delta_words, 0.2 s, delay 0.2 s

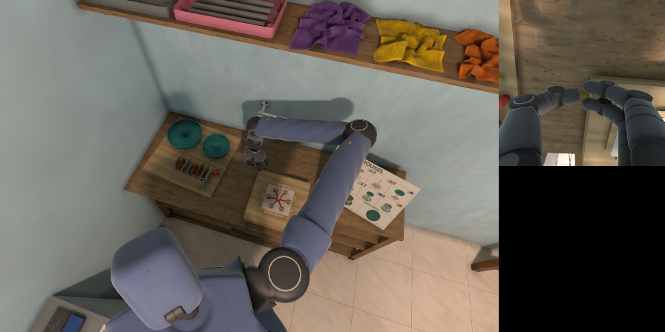R 29 1280 696, 1 100 2, 96 -1 -29, 3, tips 0 -14 158, 15 11 160, -15 11 160. Base. Camera 1371, 0 88 48, 100 0 0

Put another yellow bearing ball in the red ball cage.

R right 81 up 9 near 72 tipnear 1 cw 11 close 3t500502499i500500499m500499500 B500500500
